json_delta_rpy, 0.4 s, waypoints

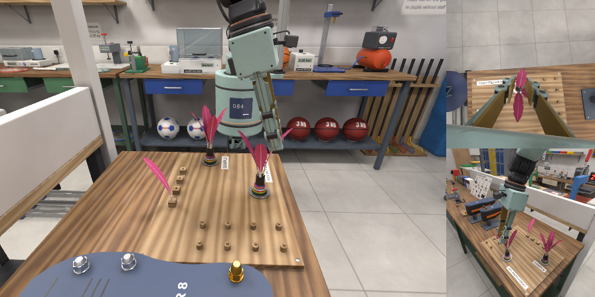R 861 40 172, 7 28 -96, 98 -22 0, 31. Camera 1383 -77 411, -89 -1 -46, -2 100 0

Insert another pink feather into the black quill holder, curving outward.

{"arm": {"position": {"x": -0.2, "y": 0.0, "z": -4.8}, "grip": 0.17}}
